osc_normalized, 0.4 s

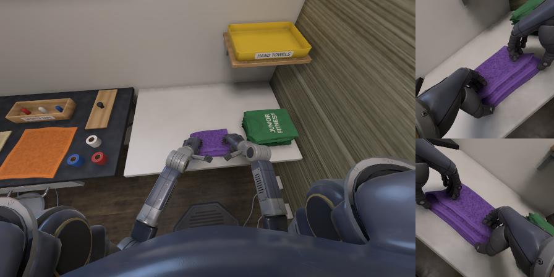R 423 -140 825, 7 17 -98, 97 20 11, 51, tips 15 14 125, 21 79 125, 4 80 125, -12 80 122, -28 82 109. L 422 2 825, 7 -18 -98, -97 21 -11, 50, tips 15 -14 124, 21 -79 125, 4 -80 125, -12 -80 122, -28 -83 109. Base. Head -6 60. Camera 97 -7 1511, 50 -5 -87, -11 -99 0

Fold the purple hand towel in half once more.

[0.029, 0.007, 0.002, 0.014, -0.022, -0.001, 0.23, 0.000, 0.045, 0.000, 0.001, -0.047, 0.001, 0.001, -0.045, -0.001, 0.000, -0.049, 0.000, -0.005, -0.050, 0.000, 0.030, -0.004, -0.002, -0.003, -0.026, -0.001, 0.22, 0.001, -0.045, 0.000, 0.000, 0.048, 0.000, 0.005, 0.046, 0.000, 0.001, 0.048, 0.000, -0.001, 0.049, 0.000, 0.000, 0.000, 0.000, 0.000, 0.000]
